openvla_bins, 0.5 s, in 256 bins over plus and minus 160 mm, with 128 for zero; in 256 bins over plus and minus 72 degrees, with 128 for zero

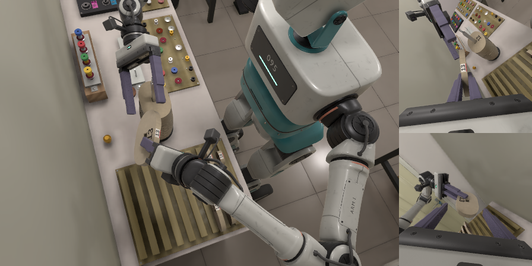R -142 -74 780, 17 98 -10, -75 19 63, 109. L -126 28 755, -57 -26 78, 72 31 62, 15. Base. Camera 1057, 8 -39 -92

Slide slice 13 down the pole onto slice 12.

127 128 128 128 128 128 218 125 104 123 127 123 135 21 128 128 128
